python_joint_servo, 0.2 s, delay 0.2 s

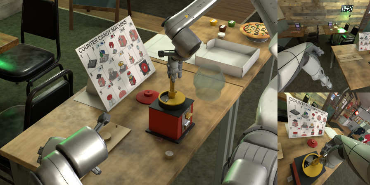R joints 118 63 -111 118 -101 86 -52, 541 -239 245, 5 -2 -100, 60 -80 4, 7, tips 17 39 134, 25 64 135, 7 60 134, -11 59 131. L joints -3 78 43 104 -78 85 -148, 443 451 391, 8 -54 -84, -99 -14 0, 104, tips 9 10 133, 25 -112 135, 6 -113 135, -11 -113 131. Torso joints 654. Base. Camera -109 1046 1092, 45 -71 -54, -85 -53 0
right.servo_j([2.054, 1.093, -1.940, 2.055, -1.764, 1.497, -0.904])
right.gripper.move(0.007)
right.move_thumb(0.017, 0.039, 0.134)
right.move_index(0.025, 0.064, 0.135)
right.move_middle(0.007, 0.060, 0.134)
right.move_ring(-0.011, 0.059, 0.131)
left.servo_j([-0.045, 1.367, 0.748, 1.820, -1.364, 1.492, -2.583])
left.gripper.move(0.104)
left.move_thumb(0.009, 0.010, 0.133)
left.move_index(0.025, -0.112, 0.135)
left.move_middle(0.006, -0.113, 0.135)
left.move_ring(-0.011, -0.113, 0.131)
torso.move(0.654)
base.move(0.000, 0.000, 0.000)

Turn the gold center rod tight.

right.servo_j([1.985, 0.913, -1.988, 1.685, -1.318, 1.775, -0.334])
right.gripper.move(0.000)
right.move_thumb(0.019, 0.064, 0.123)
right.move_index(0.022, 0.050, 0.129)
right.move_middle(0.006, 0.056, 0.131)
right.move_ring(-0.011, 0.060, 0.131)
left.servo_j([-0.045, 1.367, 0.751, 1.826, -1.363, 1.492, -2.579])
